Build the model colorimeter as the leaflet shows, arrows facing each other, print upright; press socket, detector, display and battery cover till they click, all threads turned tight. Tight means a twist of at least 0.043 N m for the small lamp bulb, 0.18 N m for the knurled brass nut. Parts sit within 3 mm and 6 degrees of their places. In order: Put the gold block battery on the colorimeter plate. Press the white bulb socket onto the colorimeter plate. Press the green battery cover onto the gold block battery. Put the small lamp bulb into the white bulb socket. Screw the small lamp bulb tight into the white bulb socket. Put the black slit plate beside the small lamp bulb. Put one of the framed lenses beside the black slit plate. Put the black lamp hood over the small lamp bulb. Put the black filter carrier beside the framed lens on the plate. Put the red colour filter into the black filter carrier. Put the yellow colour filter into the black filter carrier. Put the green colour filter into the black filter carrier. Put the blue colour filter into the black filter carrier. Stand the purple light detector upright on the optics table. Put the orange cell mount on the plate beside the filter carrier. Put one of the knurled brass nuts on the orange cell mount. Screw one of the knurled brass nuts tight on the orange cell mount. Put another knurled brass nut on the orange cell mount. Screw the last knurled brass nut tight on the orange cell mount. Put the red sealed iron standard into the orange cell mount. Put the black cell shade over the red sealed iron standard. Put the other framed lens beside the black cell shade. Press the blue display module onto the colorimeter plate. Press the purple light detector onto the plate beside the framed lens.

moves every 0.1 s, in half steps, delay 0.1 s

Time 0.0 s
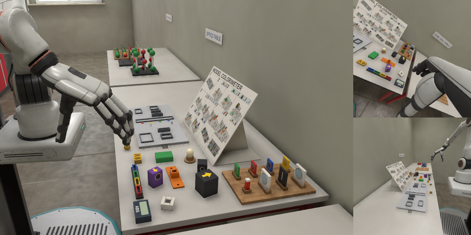C523 R447584417500600501600500509136t521485675i530648677m506649678r482650673l460647646e373490498

hold
Ri499500500m500498500
Ri497500500m500473498r500485502l500497502
Ri494500500m501437479r501441491l502469509
Ri493500499m502425446r502417458l509424494
Rm503449440r503434425l510416453
Rm502481460r501474440l505452435
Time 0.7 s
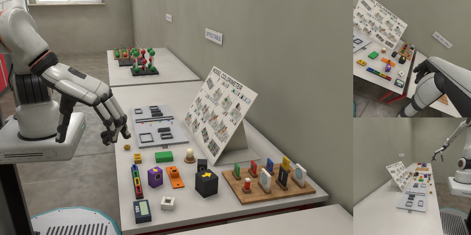C523 R447584417500600501600500509108t521484675i524647677m507581651r483584658l464604654e373490498

Rm501496486r501495474l502489452
R500500502m500499491r501500497l500501485
Rr501500497l501500497
Rr501500497l501500497 B501504501
Rr500500497l500501496 B502514505
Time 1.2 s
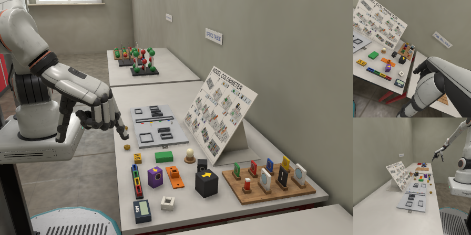C523 R447584417500600501600500509097t521484675i522643678m509562606r486557599l470554589e373490498

Rr500500497l500500498 B504528510
Rl500500499 B505541515
Rr500500498 B507551519
B507558522
B508560522
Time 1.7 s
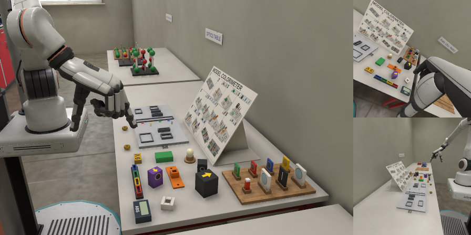C523 R451584438500600501599500513097t521484675i522643678m509562606r486557594l470555585e374490516

B508560522
B507557521
B506549518
R498498498 B505538514
B503525510
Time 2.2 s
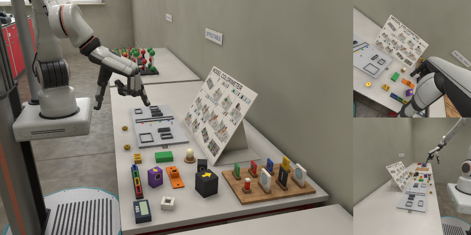C523 R456584480500600500598500521097t521484675i522643678m509562606r486557594l470555585e373490552

B501512505
hold
hold
hold
hold
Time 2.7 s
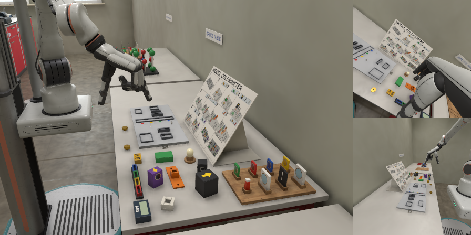C523 R457584485500600501597500522097t521484675i522643678m509562606r486557594l470555585e373490555

R500506502t500501500i499500500
R500514502t500507501i500495500
R502524506t500512501i500490500
R506528508t500515501i500489500
R508532510498502500500t500513500i500489499
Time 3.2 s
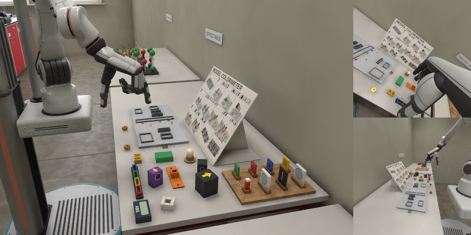C523 R457587486500600501597500522086t522492676i521636678m509562606r486557594l470555585e373491555

R510536512t500512500i500489500
R510540514500502500500t500512500i500489500
R508542512500504500500t500512500i500487500
R508542510t500511500i500488500
R506542510t500510500i500488500
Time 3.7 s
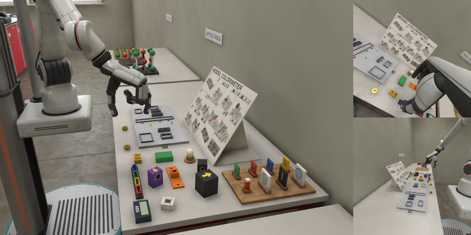C523 R460597488499600501598501520055t522513677i521617678m509562606r486557594l470555585e375491553

R506542508t500510500i500488500
R504542508498502498500t500510500i500489500
R504544506t500510500i500495500
R502544506t500502499i500496499
R502544504t501517497i502480496m500500497r500501497l501501497
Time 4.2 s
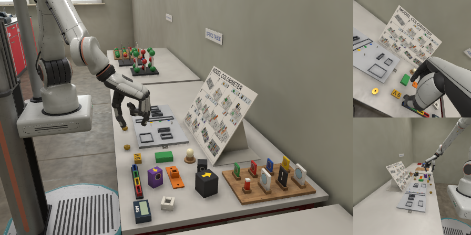C523 R461610490500600500598500519029t522531677i522600678m509562605r486557594l470555585e378492548

R502542504t500503500i500499500m500500501r500501500l501500500
R502544504i499505501m500500501r500500501l500500501
R502542504
R500540504
R500538502
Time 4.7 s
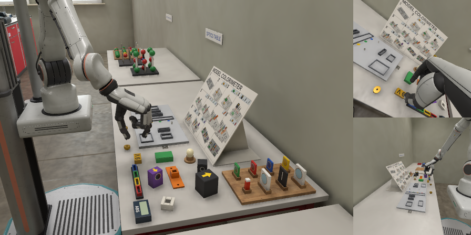C523 R462622491500600500598500519024t522534676i522598678m509562605r486557594l470555585e383493543

R498536502
R500530502
R500524502500502500500
R500516500
R498514502
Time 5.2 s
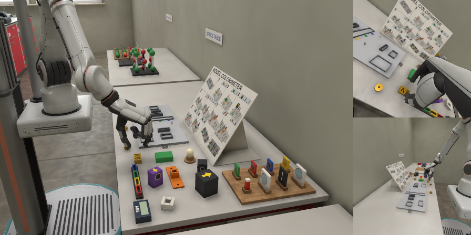C523 R462631491500600500598500518024t522534676i522598678m509562605r486557594l469555585e386495538

R498512502
R500508500
R500502500
hold
hold
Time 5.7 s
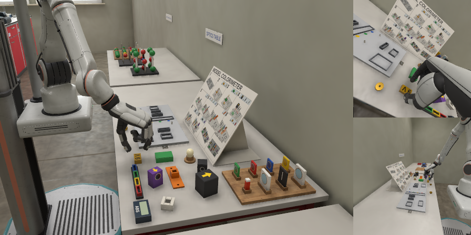C523 R462633491500600500598500518024t522534676i522598678m509562605r486557594l469555585e387495537

hold
R498508500
R498516498
R498524496
R500526496
R500526500
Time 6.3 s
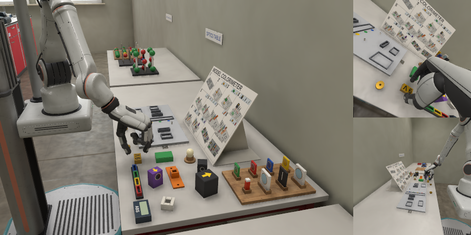C523 R462636491500600500598500518024t522534676i522598678m509562605r486557594l469555585e389496535

R500520502t500502500i500498500
R498514502t500505500i500496500
R498508500t500501500i499500500
Rt500504499i500496499m500500499r500500498l501500499
Rt500501500i500498500m500501500r499500500l501500500
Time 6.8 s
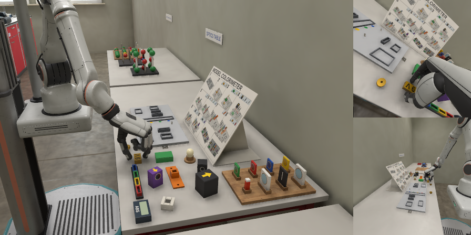C523 R462642490500600500598500518020t522537676i522596678m509561605r486557594l469555585e391498532

R500498502
Rt500504499i500496499m500500498r500500498l500501498
Rt499503500i499497500m500500501r501500500l500501500
Rt500507501i500492501r500500501l500500501
Rt500508501i501491501
Rt500504500i500495499m500500499r500500499l501500500
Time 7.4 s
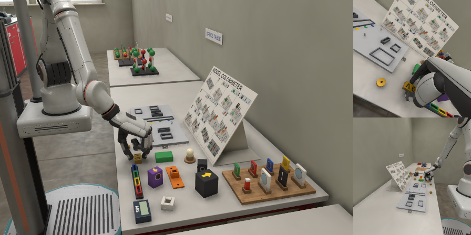C523 R462642490500600500598500518013t521542676i522591678m509562605r486557593l470556584e391498532

Rt501508497i501493496m500500496r500500496l501500496
Rt501511496i502489496m500499495r500500496
Rm500500495r500500496l501501496
R500492502t500512497i501489497m500500495r500500496l501501496
R500486500t501511497m500500496r500500496
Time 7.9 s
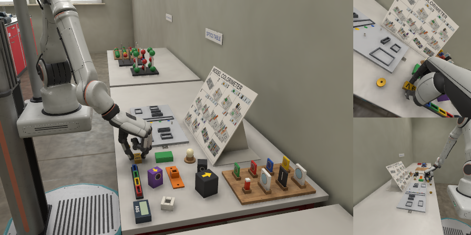C523 R462642490500600500598500518009t522545676i523588678m509562600r486557589l470556580e391498532

R500478500m500500496r500501496l500501497
R498476500m500500496r500501496l500501497
R498484502m500500496r500501496l500501497
Rm500500496r499501496l500501497
Rm500501496l500501497
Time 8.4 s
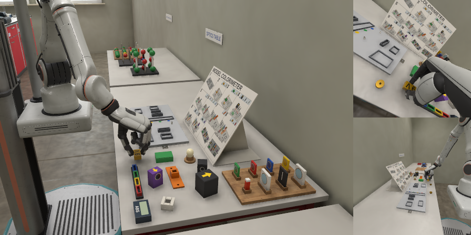C523 R462637490500600500598500518009t521545676i522588678m509562593r486558582l470558575e389497534

Rr499502498l500501498
R500494502
R502470504500502498500
R504442510500508498500m500501499r500502499
R510420524500518500500
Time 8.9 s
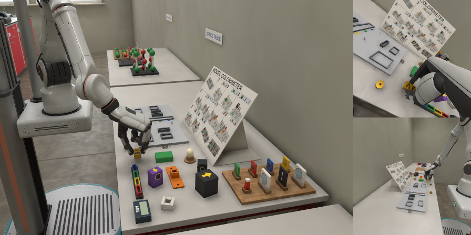C523 R462635491500600500598500518009t522545676i522588678m509563590r485559580l469559572e388496536

R516412538500526502500
R520420546500532500500
R519438548500534500500
R516456544500532500500
R514466540500528500500
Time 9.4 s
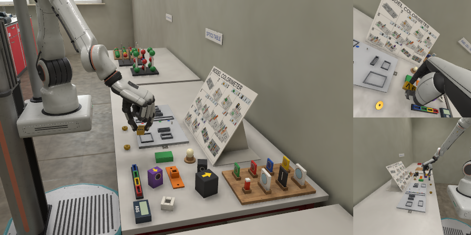C523 R466615500500600500600500493010t522545676i522588678m509564589r486561579l469559572e374490556

R512472534500524500500
R512476532500522500500
R510480528502522500500
R508484528502520500500
R508486526500518500500
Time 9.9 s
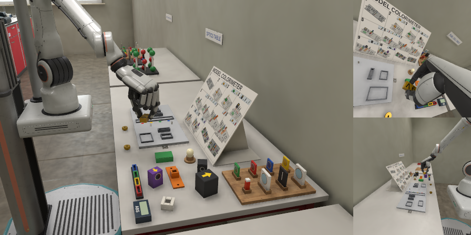C523 R469608509500600500595500470010t522545676i522588678m509564589r486561579l469559572e364490565

R508486524500516500500
R506488524500516500500
R506490522500516500500
R506490524502516500500
R506490524502518500500
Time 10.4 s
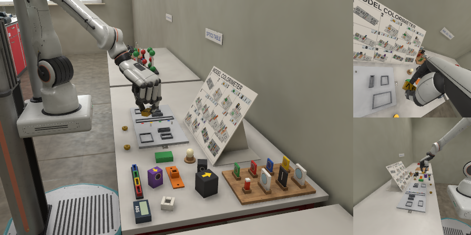C523 R471605516500600499589500454010t522545676i522588678m509564589r486561579l469559572e358491567

R506488526500520500500
R506488530500522500500
R506488534500526500500
R508488540500530500500
R507488550500536500500
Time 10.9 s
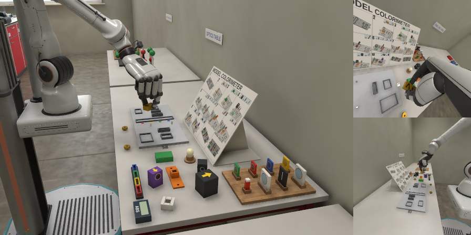C523 R472602524500600500577500436010t522545676i522588678m509564589r486561579l469559572e354491565

R507486560500544502500
R507486570500554502500
R505488578500560502500
R499494582502562502500
R495498582502564502500
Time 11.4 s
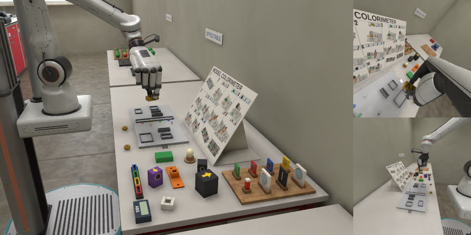C523 R474598542501600498539498408010t522545676i522588678m509564589r486561579l469559572e365490561

R491502584502564502500
R487506584504562504500
R481510582504564504500
R479514582504564504500
R475518582504564504500
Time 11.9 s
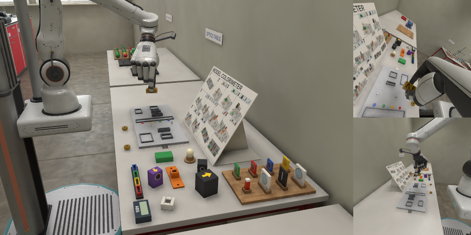C523 R471598562501600498487498401010t522545676i522588678m509564589r486561579l469559572e382491566

R471522580506564504500
R467528578506564502500
R463532580504564502500
R459540580504562502500
R455548578506564502500
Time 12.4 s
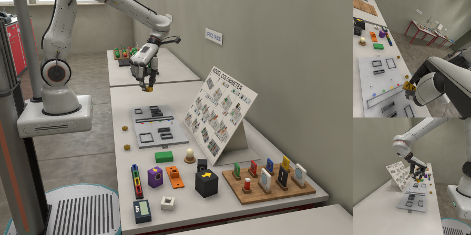C523 R462605586500600497429498430010t522545676i522588678m509564589r486561579l469559572e399497576

R453562572506562502500
R455572566506556502500
R461582554508544500500
R472582536508532500500
R482570520508520500500
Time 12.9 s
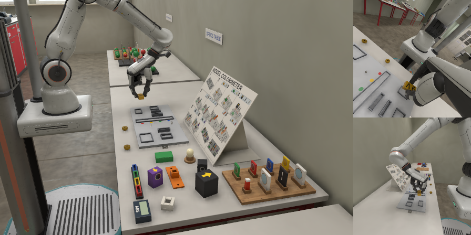C523 R452622602500600497405499469010t522545676i522588678m509564589r486561579l469559572e406501580

R492550508
R496524502506502500500
R498508498
hold
hold
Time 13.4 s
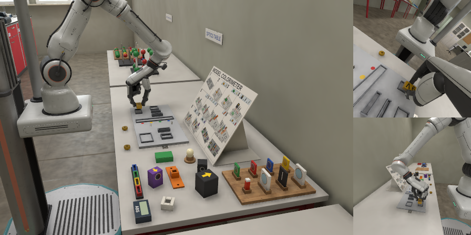C523 R450633605499600500403499477010t522545676i522588678m509564589r486561579l469559572e411503582

hold
hold
R498498498
R498496498
hold
R498498498
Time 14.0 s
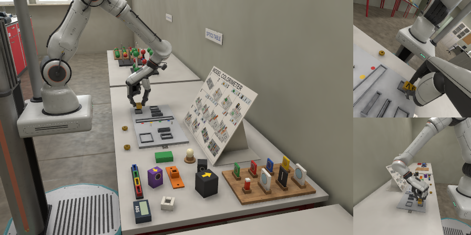C523 R450633605499600500403499477010t522545676i522588678m509564589r486561579l469559572e411503582

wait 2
R498500496
R498504494
R496506492
R494508492498500498500
R496508492
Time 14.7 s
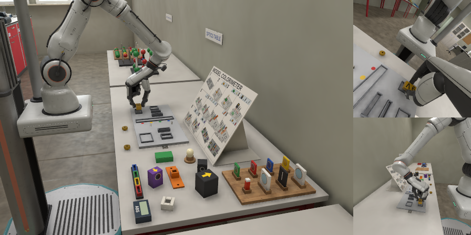C523 R449634604499600500403499477010t522545676i522588678m509564589r486561579l469559572e411503582

R498508496
R498508498
R498508498
R498508498
R498508498
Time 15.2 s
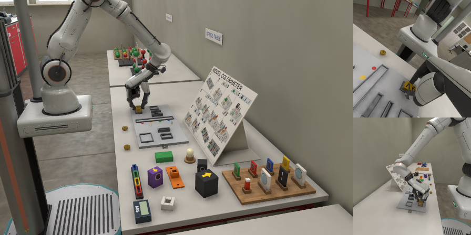C523 R449637603500600499403500477010t522545676i522588678m509564589r486561579l469559572e411504582

R498508498
R498508498
R498498498
hold
hold
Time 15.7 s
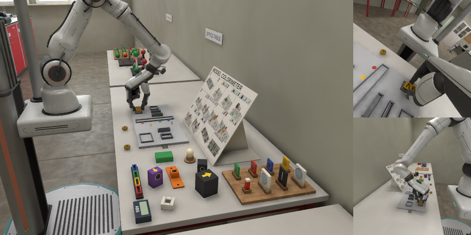C523 R449638603500600500403500477010t522545676i522588678m509564589r486561579l469559572e412504582

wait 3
Rt500507498i501494498
Rt500501500i500499500
Rt500499500i500501500
Rt500499500i500501500
Rt500498500i500502500
Rt500498500i500502500
Rt500497500i500503500
Rt500497500m500500503r500499502l500499502
Ri499502500m500498510r500497509l501497508
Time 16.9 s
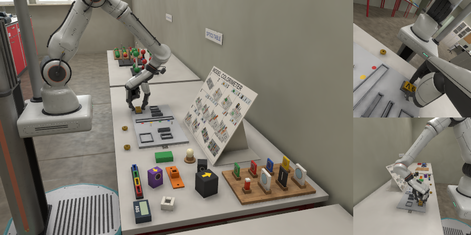C523 R449638603500600500403500477017t521540676i522593678m509564590r486560580l469559573e412504582

Rm500499507r500499507l501498505
R500496498t500499500i500501500m500497507r500499504l502497505
R500490498m499498506r500500503l501498504
R498482500t500504500i500496500m499500508r500498507l501499506
R494480504r500499506
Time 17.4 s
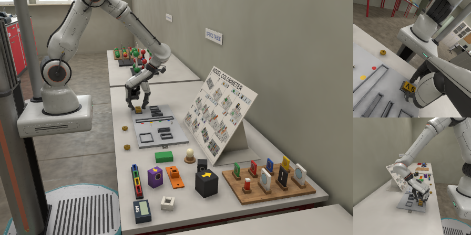C523 R449636603500600500403500477016t521540676i522594678m509560603r486558590l470555582e411503582

R492484506t500504500i500495500l500501502
Rt500503500i500495500
R498496498t500503500i500495500
Rt500503500i500495500
Rt500503500i501495500
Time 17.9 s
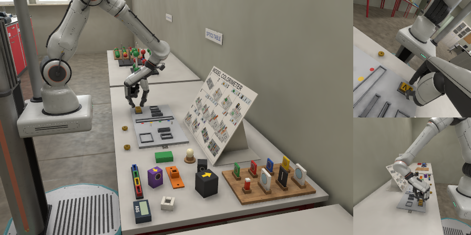C523 R448634604500600499403500477008t521545676i522587678m509562605r486557594l470556584e409503582

Rt500503500i501494500
Rt500503500i501494500
Rt500504500i500494500
R500502500t500504500i501494500
R500506500t500504500i501495500
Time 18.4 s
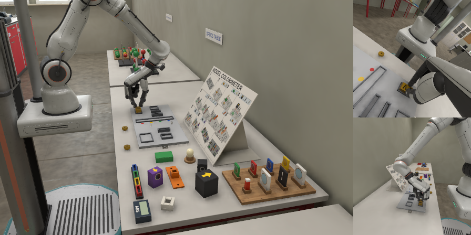C523 R448634604500600500403500477000t522550676i523578679m509562605r486557594l470556584e410503582

R498510498t500504500
R498510498t500504500i500499499
R500512498t500504500
R500514498t500501500i500497499
R498516498t500504498i501492498m500500499r500500499l500500499
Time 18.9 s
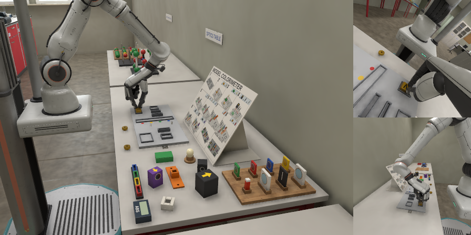C523 R448636604500600499403500477000t521554677i523576679m509562605r486557594l470556584e411503582

R498520498t501508497i502488497m500499495r500500496l501500496
R500524498t501510497i502488496r500500496l501501496
R500528498m500500495r500500496l501501496
R500530498m500500495r500500496l501501496
R500500500500500500500r500501496
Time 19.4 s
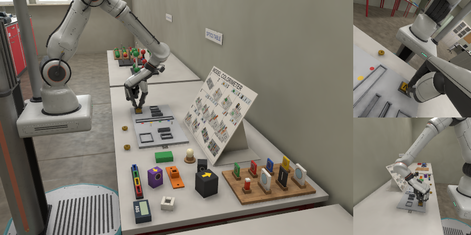C523 R448636604500600500402500478000t521553677i524574679m509561599r486557589l470557579e411503582

Rm500500496r500501496l500501497
Rm501500496r500501496l500501497
Rm501500496r499501496l500501497
Rm500501496r499501497l500501497
Rr499501497
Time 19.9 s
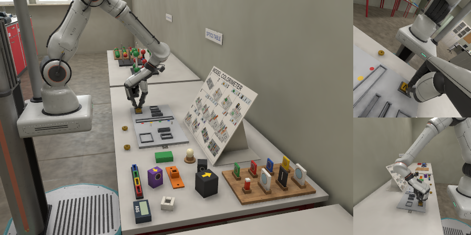C523 R448636604500600499402500478000t522553677i524574679m510561592r486558582l470558574e411503582

R500498498t500508497i501492497m500501500r500501499
R500494498t500497499i499505500m500499506r500500504l500500503
R500486498t500485500i498523501m500499512r500502508l502496507
R500478498t500481501i498524500r500498510l501498506
R498480498m500501506r500499506l500499503
